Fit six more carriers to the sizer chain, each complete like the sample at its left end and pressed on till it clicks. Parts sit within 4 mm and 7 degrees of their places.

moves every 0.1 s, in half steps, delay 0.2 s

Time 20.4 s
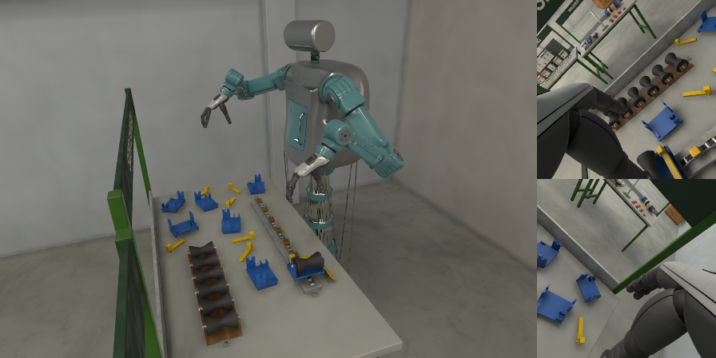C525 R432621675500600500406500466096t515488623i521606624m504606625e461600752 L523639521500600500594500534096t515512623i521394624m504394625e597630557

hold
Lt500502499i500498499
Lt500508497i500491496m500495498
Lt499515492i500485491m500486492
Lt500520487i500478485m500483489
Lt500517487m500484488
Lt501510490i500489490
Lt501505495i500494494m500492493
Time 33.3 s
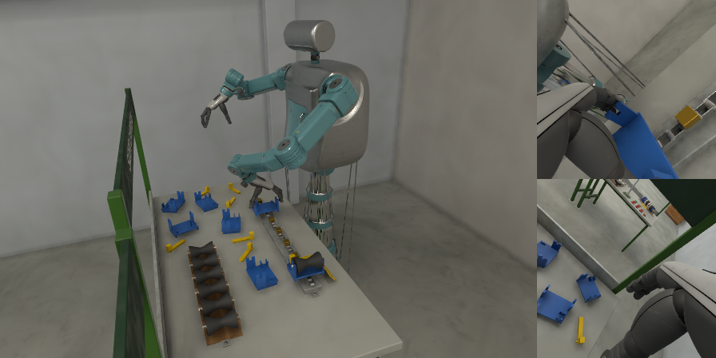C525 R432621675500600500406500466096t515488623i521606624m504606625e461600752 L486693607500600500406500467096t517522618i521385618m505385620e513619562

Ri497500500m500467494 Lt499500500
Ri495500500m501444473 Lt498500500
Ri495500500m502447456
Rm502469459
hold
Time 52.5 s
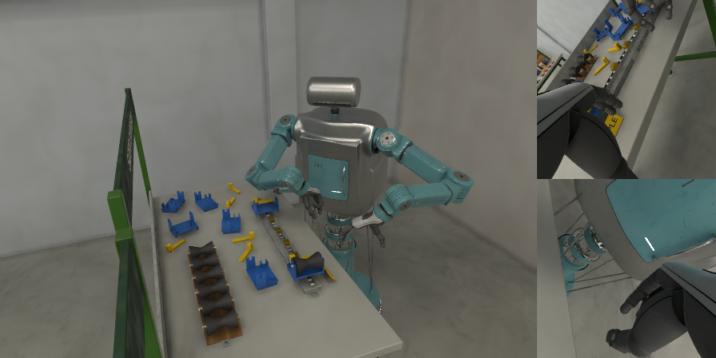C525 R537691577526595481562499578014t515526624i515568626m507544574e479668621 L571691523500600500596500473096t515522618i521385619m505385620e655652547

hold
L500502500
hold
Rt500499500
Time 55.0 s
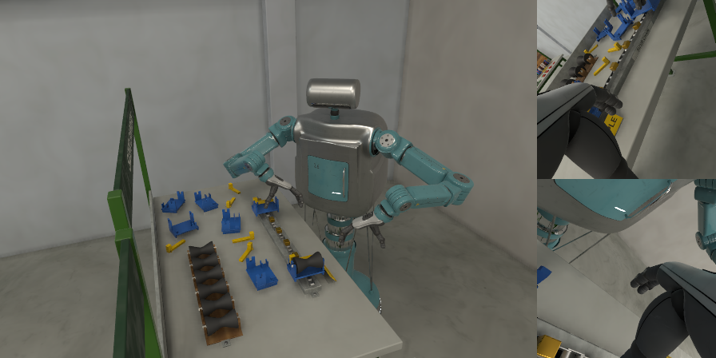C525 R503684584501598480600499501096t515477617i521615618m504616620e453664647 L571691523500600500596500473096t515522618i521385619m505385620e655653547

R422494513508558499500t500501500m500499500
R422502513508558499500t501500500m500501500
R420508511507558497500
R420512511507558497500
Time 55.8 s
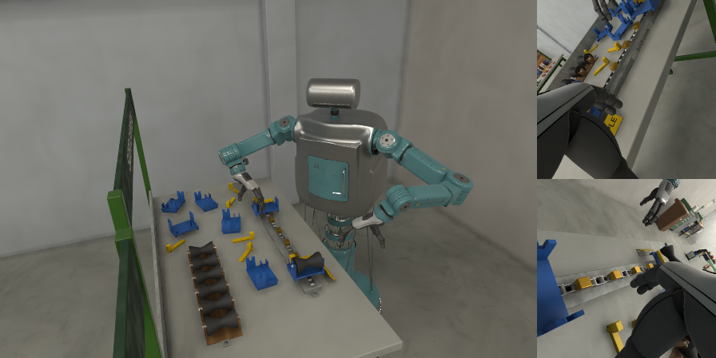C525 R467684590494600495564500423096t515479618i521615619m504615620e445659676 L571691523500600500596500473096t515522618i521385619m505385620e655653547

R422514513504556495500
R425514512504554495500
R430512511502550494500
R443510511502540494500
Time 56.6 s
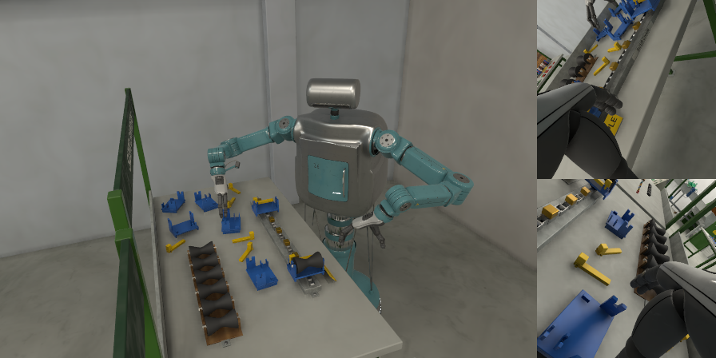C525 R443689594500600500509500400096t515479618i521615619m504615620e445656687 L571691523500600500596500473096t515522618i521385619m505385620e655653547

hold
R500530500
R500558500t500502501i500494503m500496502
R500564500t500504503i500492504m500494503
R500550500
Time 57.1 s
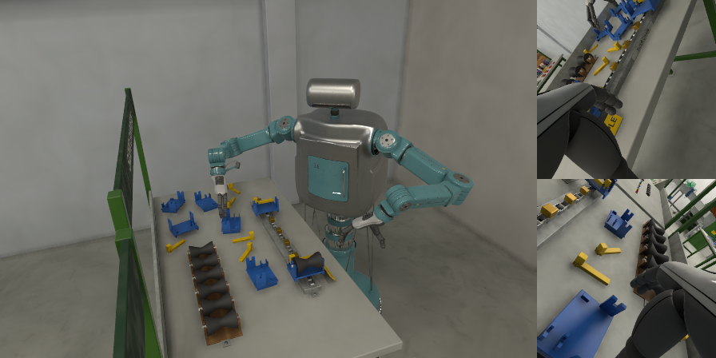C525 R443690594500600500509500400096t515479618i521615619m504615620e445657688 L571691523500600500596500473096t515522618i521385619m505385620e655653547

R500538500i500494503m500495503
R500530500t500505503i500498501m500495503
R500518500t500504502i501500500m500495502
Rt500502501m500495501
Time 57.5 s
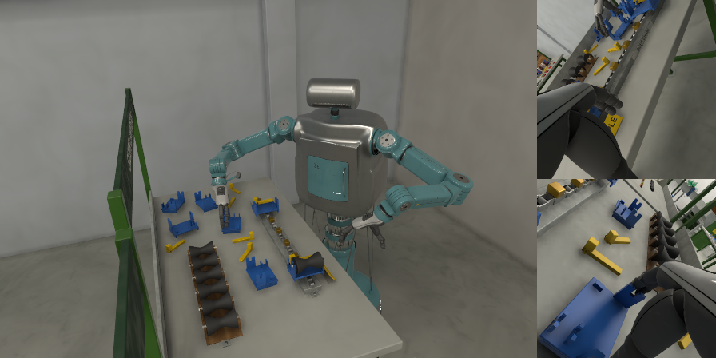C525 R443701594500600500509500400096t515482620i521608623m504610623e446661689 L571691523500600500596500473096t515522618i521385619m505385620e655653547

Rm500495500
Ri500498501m500495500
Rm500495500
Rm500495500
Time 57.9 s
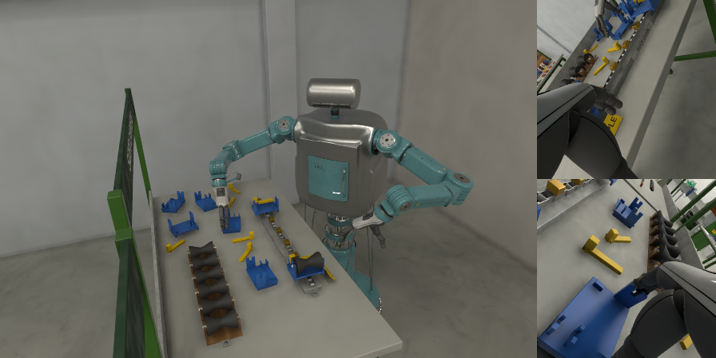C525 R443702593500600499509499400096t515479619i521610622m504603625e447661688 L571691523500600500596500473096t515522618i521385619m505385620e655653547

Rt501507503i500496502m500501500
Rt501512504i500492503m500499500
Rt501516505i500489503m500497500
Rt500519506i500489504m500495501
Rt500515505i500489504m500494501
R502494501500498500500
R507462500500494500500m500495500
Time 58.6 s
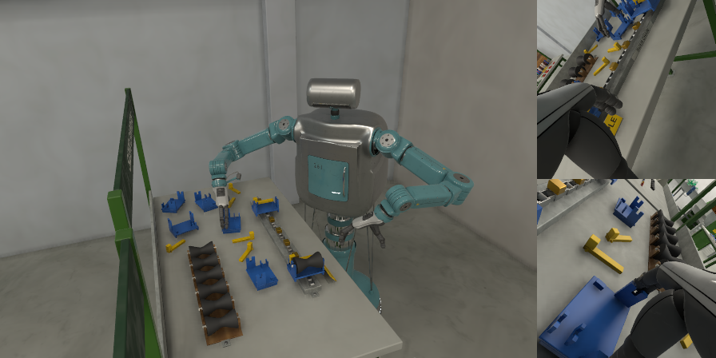C525 R443702594500600500509500400096t515483621i520607623m504601625e447661688 L571691523500600500596500473096t515522618i521385619m505385620e655653547

R517432497500484500500
R531414495500470500500
R539414494500460500500
R543416492498454499500
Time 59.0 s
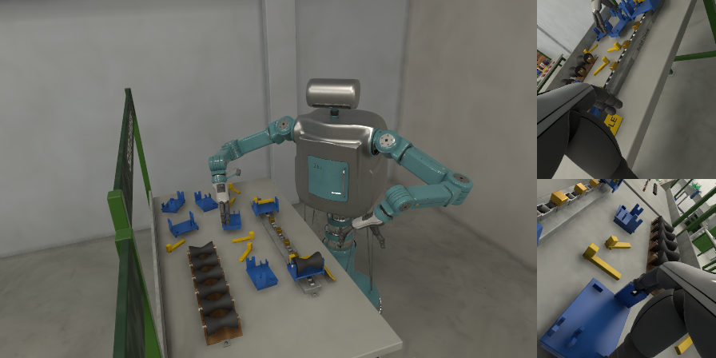C525 R445695594500600500514500401096t515481621i521608623m504601626e445659687 L571691523500600500596500473096t515522618i521385619m505385620e655653547

R546426491498452499500
R549440491500450500500
R554460490500448500500
R557482489501444498500
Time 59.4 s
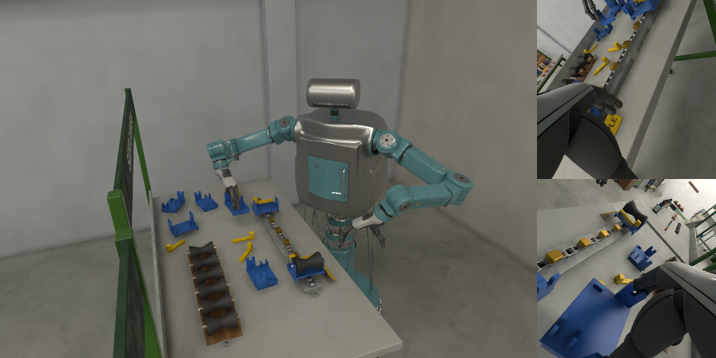C525 R453678592500600499544500410096t515481621i521608623m504601625e443655679 L571691523500600500596500473096t515522618i521385619m505385620e655653547

R557496489501442498500
R557500489500442500500
R559500491500442500500
R559500491500442500500e513498441
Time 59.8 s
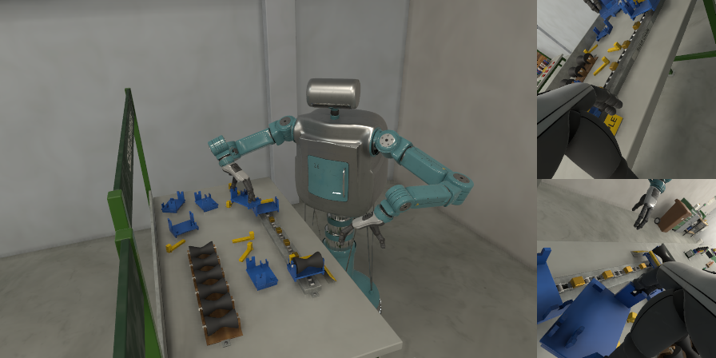C525 R466673590500600500579500439096t515481621i521608623m504601625e444656664 L571691523500600500596500473096t515522618i521385619m505385620e655653547

R557500489500442500500e515496439
R557500489501442498500
R560500489501442498500e519490437
R560498489500442500500e514468443
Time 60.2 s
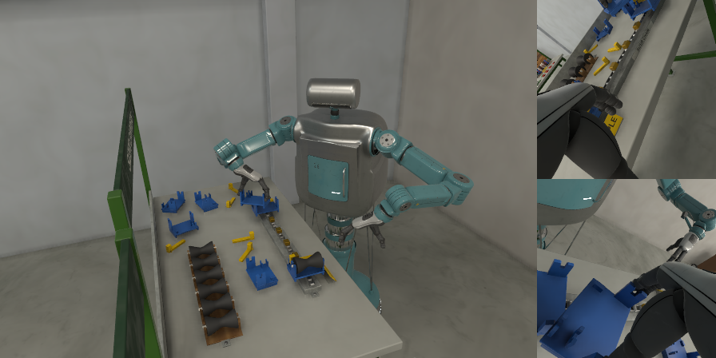C525 R477673588500600499596500471096t515481621i521608623m504601625e447656655 L571691523500600500596500473096t515522618i521385619m505385620e655653547

R556508491500444500500e515468449
R550520492500448500500e518476454
R539542494500462500500e515494469
R520564497500482500500e510516493
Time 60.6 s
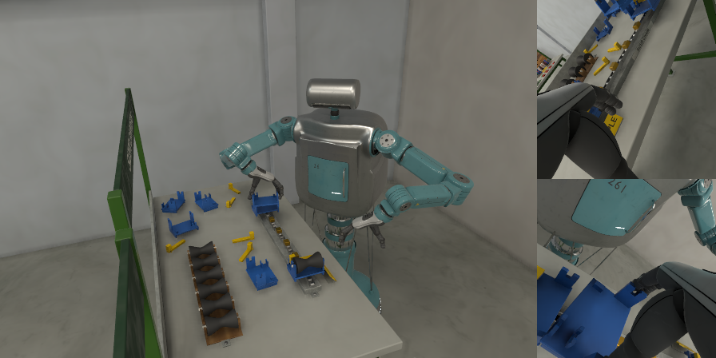C525 R489674586500600500599500513096t515481621i521608623m504601625e450651642 L571691523500600500596500473096t515522618i521385619m505385620e655653547

R506562499e505526506
R499534502
hold
R500500500500500500500
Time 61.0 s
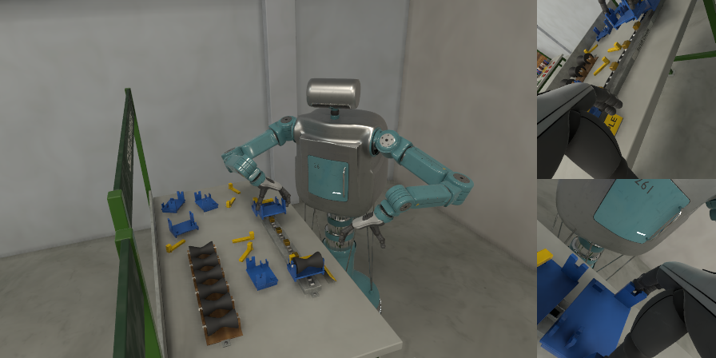C525 R494684585500600500595500530096t515481621i521608623m504601625e453653639 L571691523500600500596500473096t515522618i521385619m505385620e655653547

hold
Rt500514504i499491503m500494501
R501506498506502505500
R501514498509502509500
R501516498507502507500
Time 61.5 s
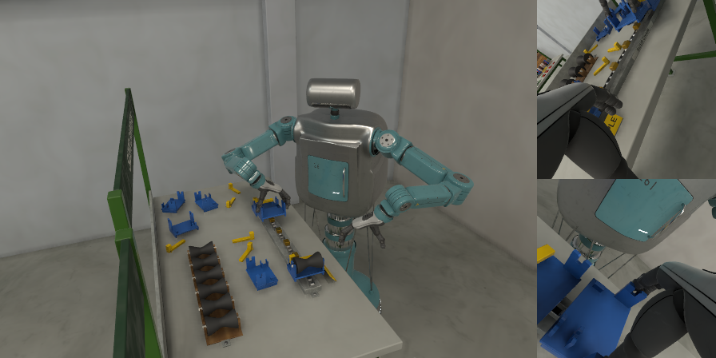C525 R494686585501600500595499530096t514482621i521608623m504601625e453654639 L571691523500600500596500473096t515522618i521385619m505385620e655653547

R503514500
R502514501
R500514500
R500516500
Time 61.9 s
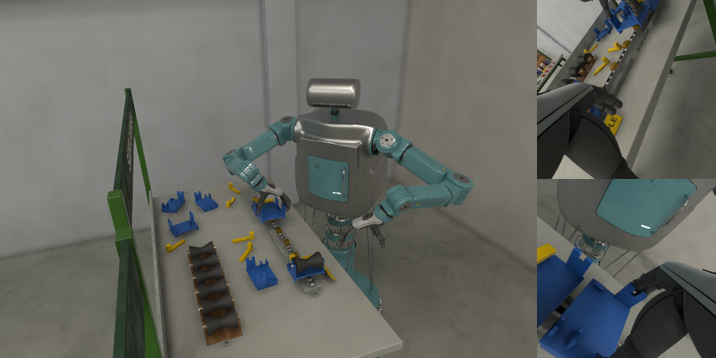C525 R494689585496600504596502529096t514483621i521607624m504600626e454654638 L571691523500600500596500473096t515522618i521385619m505385620e655653547

R500520500
hold
R498504499
hold
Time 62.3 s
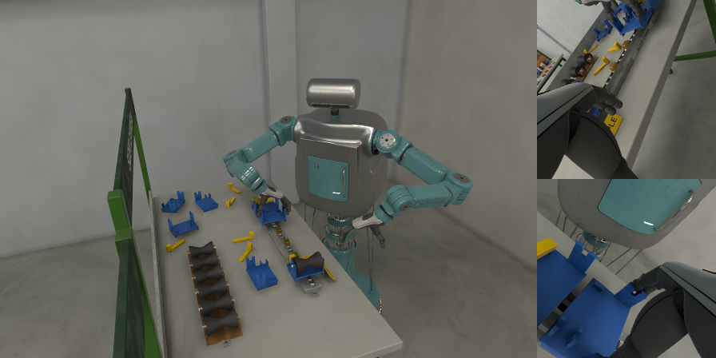C525 R495692585497600504596502529096t515483621i520608623m504600626e454656638 L571691523500600500596500473096t515522618i521385619m505385620e655653547

hold
R498514503t499514504i500489504m500493500
R497522508t499519504i500485504m500491500
R497526508t500520505
R497530508t502524505m500493500
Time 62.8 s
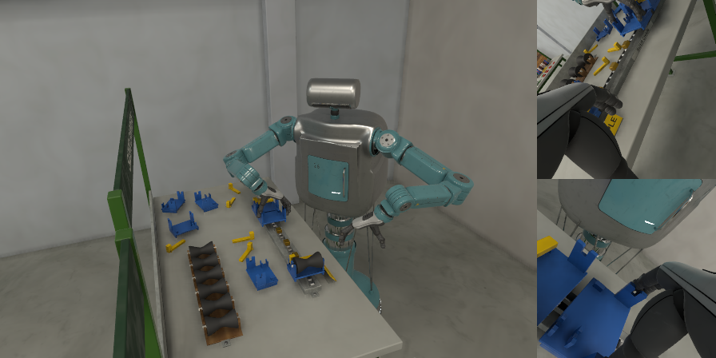C525 R495693585497600504596502529096t515483621i520608623m504600626e454656638 L571691523500600500596500473096t515522618i521385619m505385620e655653547

R497530508i500487504
hold
R496520505
R499510502
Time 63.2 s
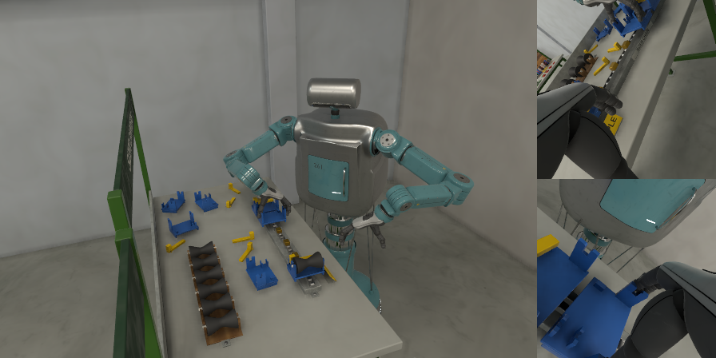C525 R494693585496600503596503529096t513485621i520608623m504601625e454656639 L571691523500600500596500473096t515522618i521385619m505385620e655653547

R500502500
R501494498
R501494498
R503494500
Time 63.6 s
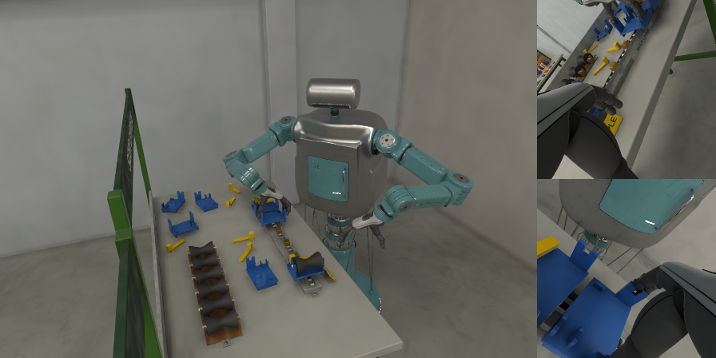C525 R494693585496600504596502529096t514486622i520609623m504602625e454656638 L571691523500600500596500473096t515522618i521385619m505385620e655653547

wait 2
Rt500516504i500488504m500494501
Rt500505501i500496501m500498500
Rt500499500i500501500m500501500
Ri500501499m500502500
Rt500499500i500502499m500502500
Rt500501500i500503498m500503500
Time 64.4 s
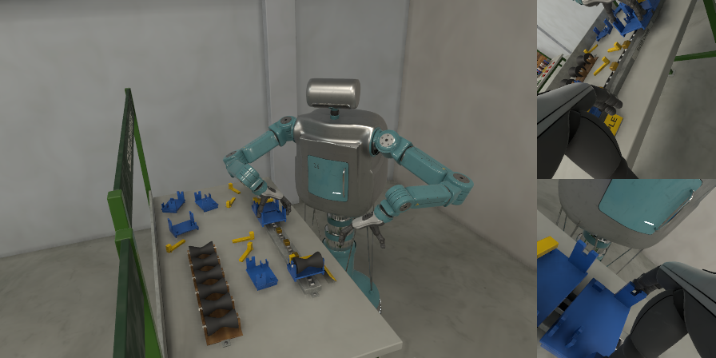C525 R495692585497600504596502529096t515482621i521610623m504602625e454656638 L571691523500600500596500473096t515522618i521385619m505385620e655653547

Rt500498499i500510494m500506498
Rt500495496i500514491m500511495
Rt500495495i501513489m500510495
Rt500497496i501505495
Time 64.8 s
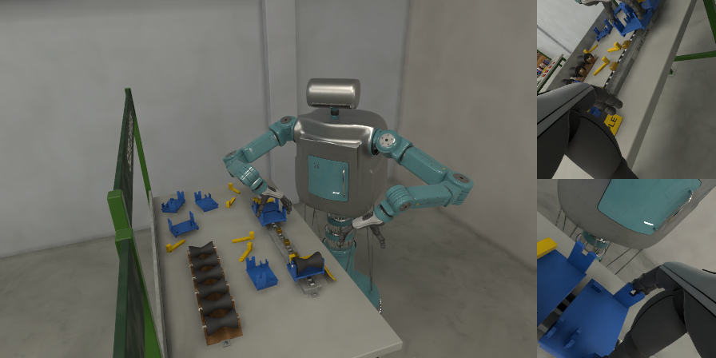C525 R495692585497600504596502529096t515480620i521612621m504607625e454656638 L571691523500600500596500473096t515522618i521385619m505385620e655653547

Rt501501500i500497500
Rt499502501i500495503
Rt498502502i500495504
Rt500501501i500497502
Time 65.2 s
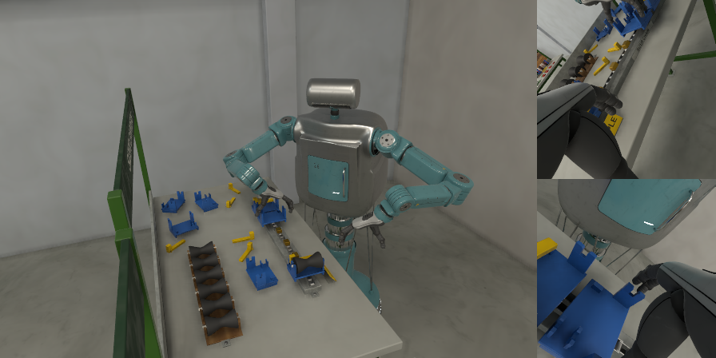C525 R495692585496600504596502529096t515477617i521619616m504615620e454656638 L571691523500600500596500473096t515522618i521385619m505385620e655653547

hold
hold
R497468500
R492438504500502500500
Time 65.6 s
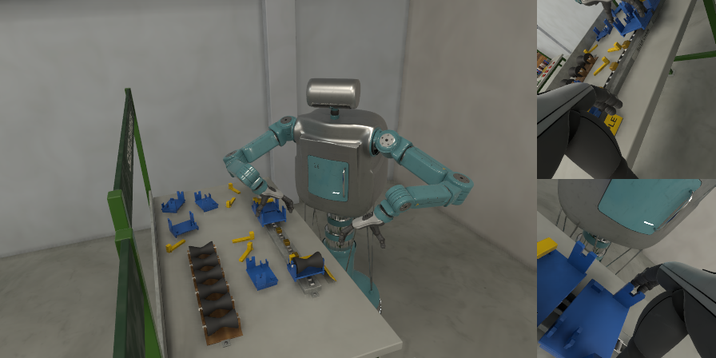C525 R495692585496600504596502529096t515478618i521615619m504615620e454656638 L571691523500600500596500473096t515522618i521385619m505385620e655653547

R465438521500514500500e471468530
R434460544498528499500
R412480557498538499500
R404494564498542499500
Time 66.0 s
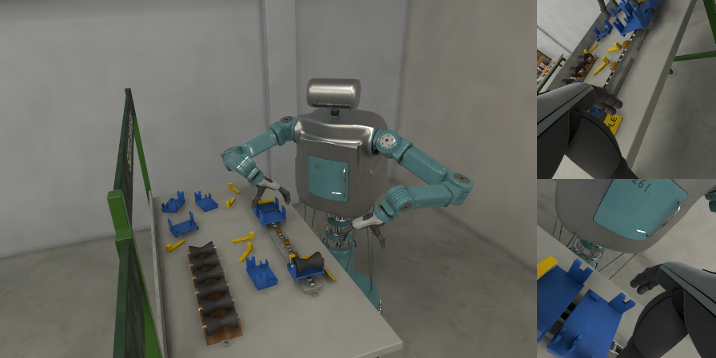C525 R490682588496600504597502523096t515478618i521615619m504615620e452652640 L571691523500600500596500473096t515522618i521385619m505385620e655653547

R404500564498542499500
R403502566498542499500
R401502564500542500500e486480608
R401502564500542500500e492474603
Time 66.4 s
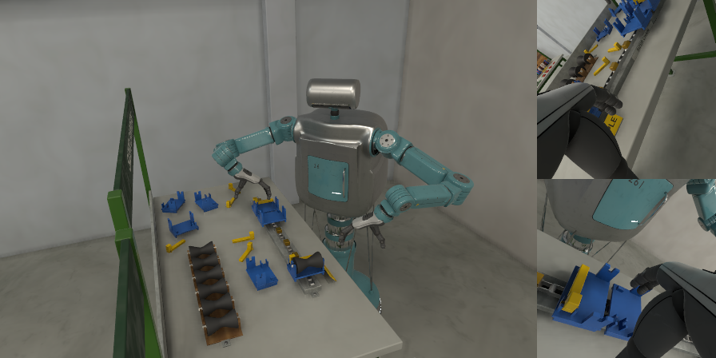C525 R470680601499600503600501493096t515478618i521615619m504615620e443650662 L571691523500600500596500473096t515522618i521385619m505385620e655653547

R404504564500542500500
R404510564500542500500
R403512563497542500500
R403516563497542500500
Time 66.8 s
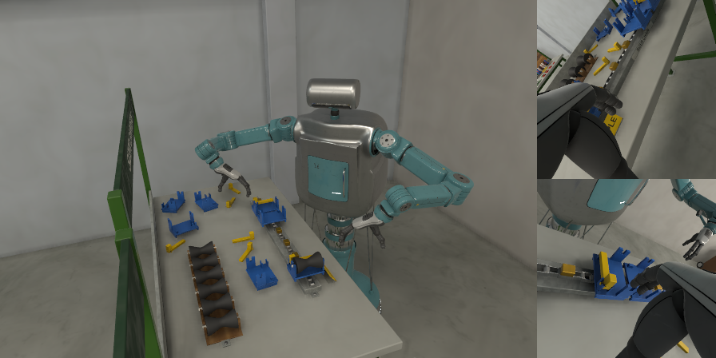C525 R448681616500600503591501459096t515478618i521615619m504615620e442645688 L571691523500600500596500473096t515522618i521385619m505385620e655653547

R404520564499542502500
R405520562499542502500
R405520562499542502500
R409518560499540502500
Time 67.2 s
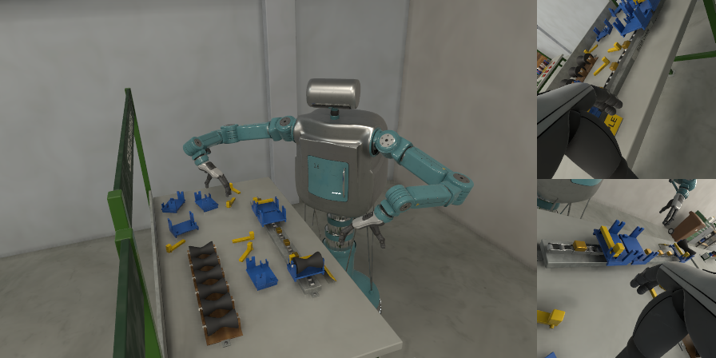C525 R430684628501600501577500437096t515478618i521615619m504615620e444642699 L571691523500600500596500473096t515522618i521385619m505385620e655653547

R420516553499534502500
R435512542500528503500
R462508525502516501500
R486502509502506501500
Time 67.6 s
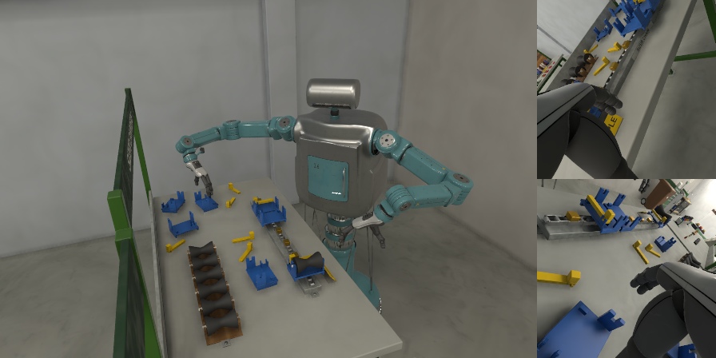C525 R411688641500600500556500417096t515478618i521615619m504615620e446639706 L571691523500600500596500473096t515522618i521385619m505385620e655653547

hold
R501500498
hold
R503516500
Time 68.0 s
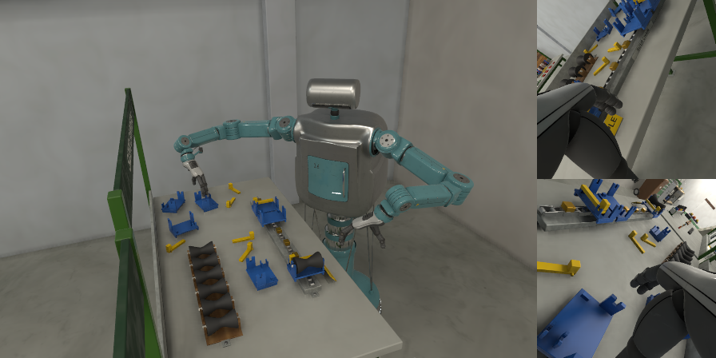C525 R409688642500600500553500415096t515478618i521615619m504615620e446639706 L571691523500600500596500473096t515522618i521385619m505385620e655653547

R503544500
R502560501t500504502i500495503m500495503
R500556500
R500544500i500495503m500495503
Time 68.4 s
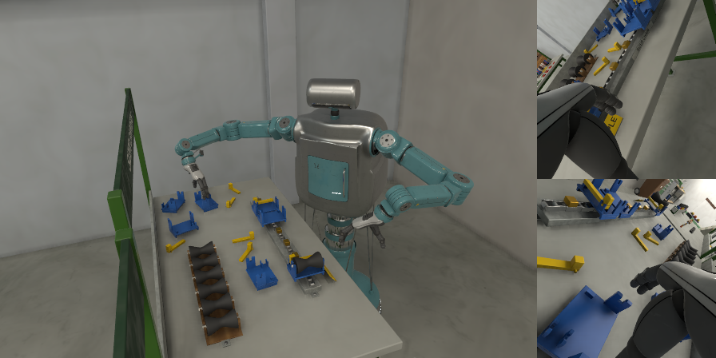C525 R409694642500600501554500416096t515478618i521615619m504615620e446639706 L571691523500600500596500473096t515522618i521385619m505385620e655653547

R500534500t500502501i500495503m500495503
R500522500t500504502i500495502m500495502
R500512500i500499500m500495502
R499508502500500500500t500500499i500499500m500495501
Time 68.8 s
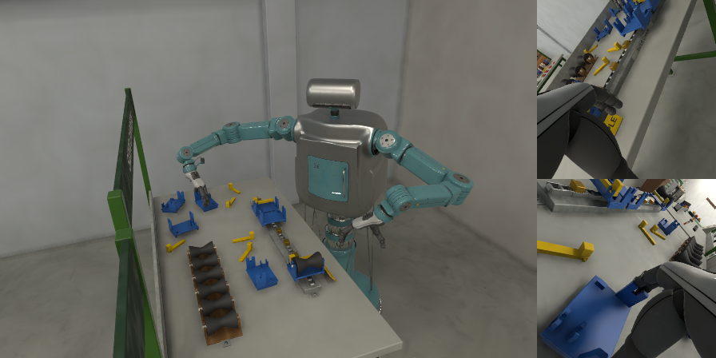C525 R409702642500600500554500416096t515482620i521611622m504609624e446642705 L571691523500600500596500473096t515522618i521385619m505385620e655653547

Rt500500499m500495500
R500506500m500495500
Rt500499500m500495500
Rt500499500m500495500
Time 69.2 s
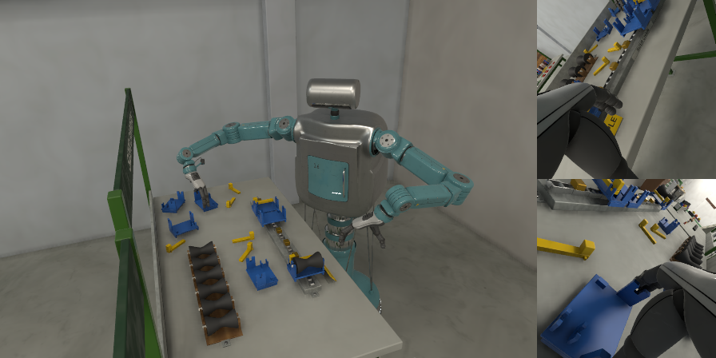C525 R409703642500600500553500415096t515482619i521611622m504603625e446643705 L571691523500600500596500473096t515522618i521385619m505385620e655653547

Rt500502501i500497501m500499500
Rt500508502i500494502m500499500
Rt500513504i500492503m500497501
Rt499511503
R501496498t499508502i500493502m500494500
R507470497500496500500t499506502
R517442497500490500500m500493500
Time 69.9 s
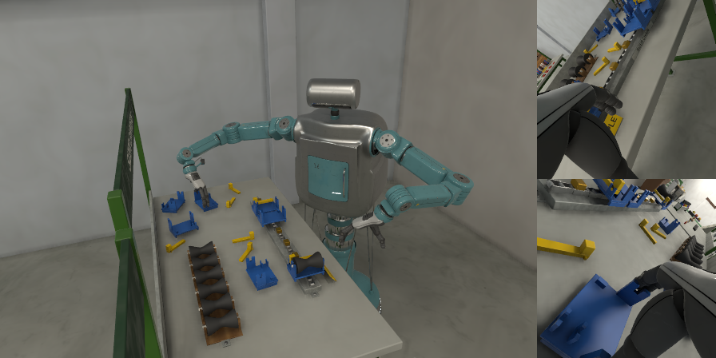C525 R409703642500600500553500415096t515485621i521609622m504602625e446643705 L571691523500600500596500473096t515522618i521385619m505385620e655653547

R543432492500478500500
R572438486500462500500
R589454483500452500500
R597466482498448499500
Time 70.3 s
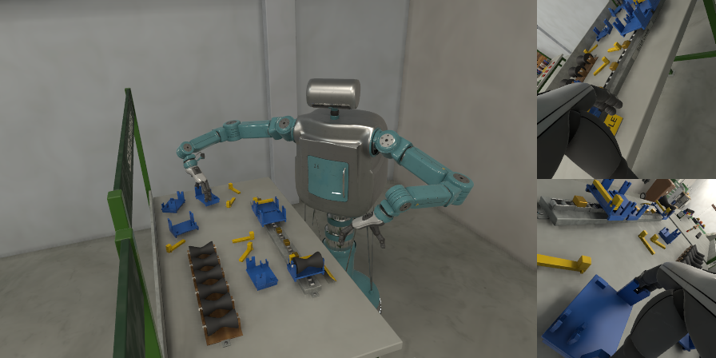C525 R413694641499600500560501420096t515486621i521607623m504602625e446640706 L571691523500600500596500473096t515522618i521385619m505385620e655653547

R600472481500446497500e496496492
R601472480500446497500e493500485
R600470478500446500500
R601472480501446498500
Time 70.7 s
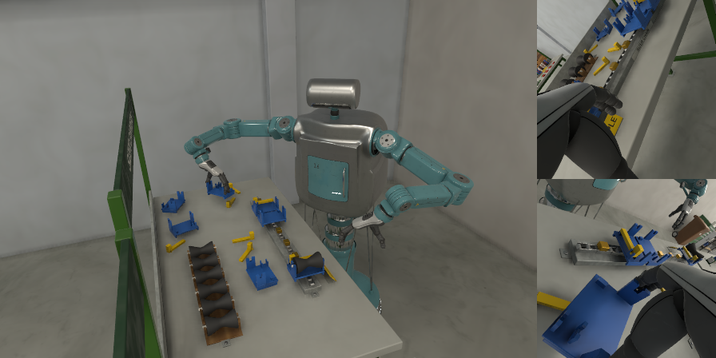C525 R433686637499600500584501447096t515486621i521608622m504603625e446638707 L571691523500600500596500473096t515522618i521385619m505385620e655653547

R600472481501446498500t499504501m500491501
R600472481500448497500
R598472480500448497500
R598476480501448498500
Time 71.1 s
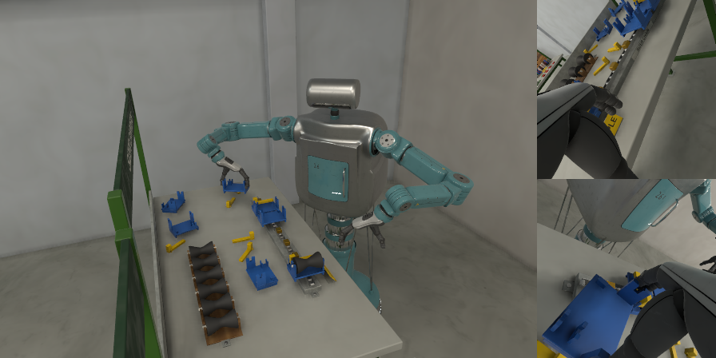C525 R454680633499600500599501483096t515486621i521608622m504603625e444640701 L571691523500600500596500473096t515522618i521385619m505385620e655653547

R592496482500450500500e490524426
R578522485500458500500
R549550491501474498500
R520564497t498503500
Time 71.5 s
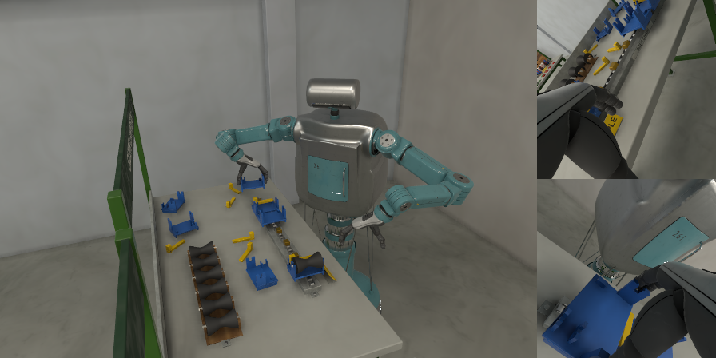C525 R474676629499600500598501520096t515486621i521608622m504603625e442645687 L571691523500600500596500473096t515522618i521385619m505385620e655653547

R502546501
hold
hold
hold
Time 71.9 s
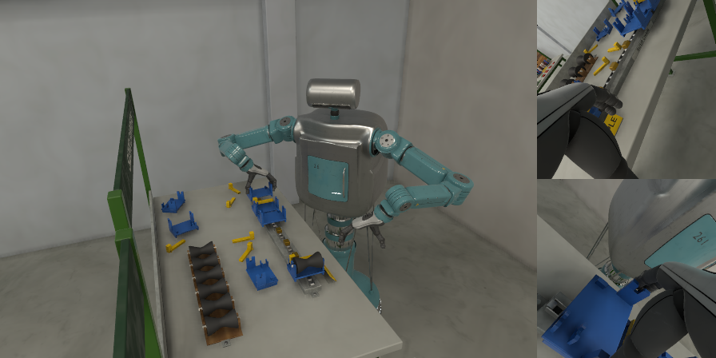C525 R480687628500600500595500531096t515485621i521607623m504602625e442651683 L571691523500600500596500473096t515522618i521385619m505385620e655653547

R500500500
R500502500
R500508500502502501500
R500516497503502502500
R500518497503502502500
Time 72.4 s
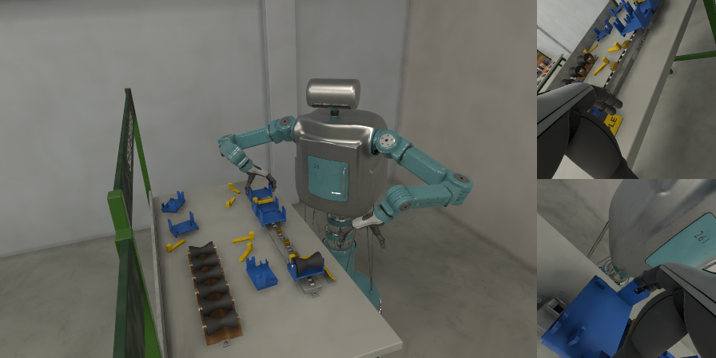C525 R480687628500600500595500531096t515485620i521606623m504601625e442651683 L571691523500600500596500473096t515522618i521385619m505385620e655653547

R500516500
R500512500
R500512500
R500516500t500504501m500493501
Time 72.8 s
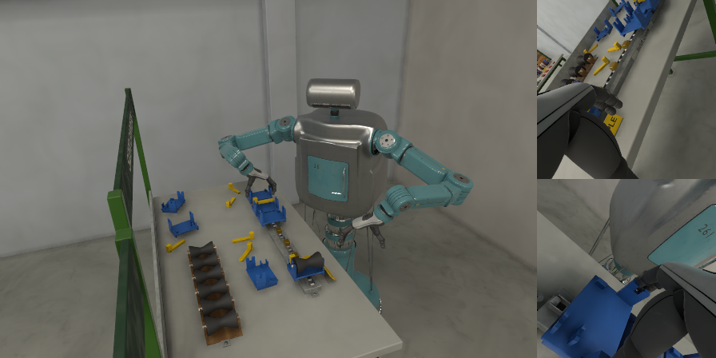C525 R480691628499600502595501530096t515485620i521606623m504601625e443652683 L571691523500600500596500473096t515522618i521385619m505385620e655653547

R500520500
R500514500
hold
hold
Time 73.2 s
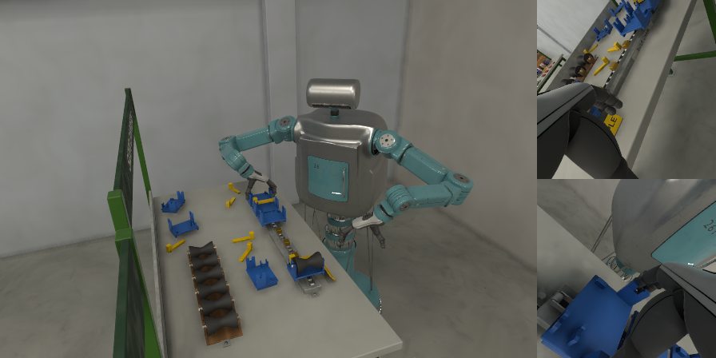C525 R480694628499600502595501530096t515485620i521606623m504601626e443653683 L571691523500600500596500473096t515522618i521385619m505385620e655653547

R498514503t499507502i500494502m500492501
R498522506t500511503i499491503m500490501
R497526508t500512503i500490503
R496528509t501516503i500489503m500492500
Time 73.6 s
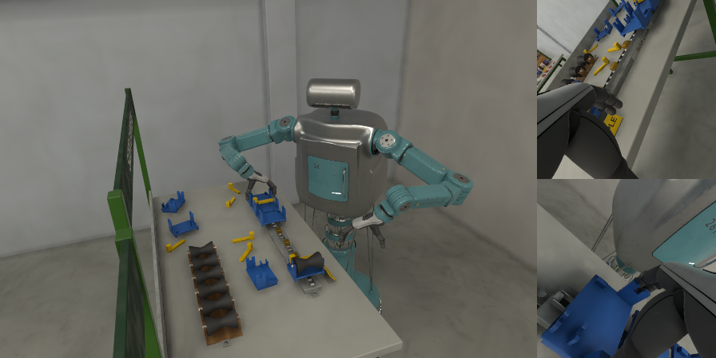C525 R480694628498600502595501530096t515485620i521606623m504601626e443653684 L571691523500600500596500473096t515522618i521385619m505385620e655653547

R496530509
R497528508t502515503
R499518504
R500508503
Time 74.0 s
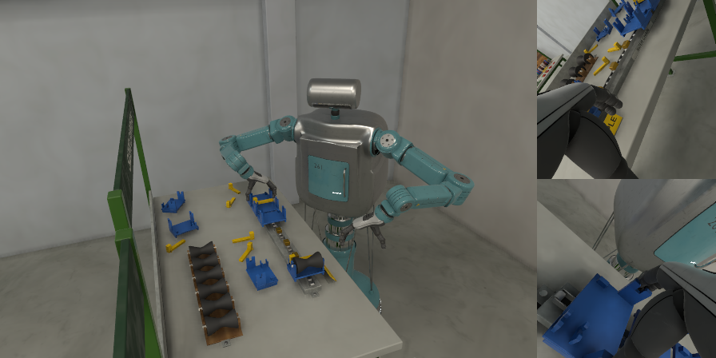C525 R480695628498600501595502530096t513487621i520607622m504602625e443653684 L571691523500600500596500473096t515522618i521385619m505385620e655653547

R502500501
R501492498
R501492498
R501492498500500500500
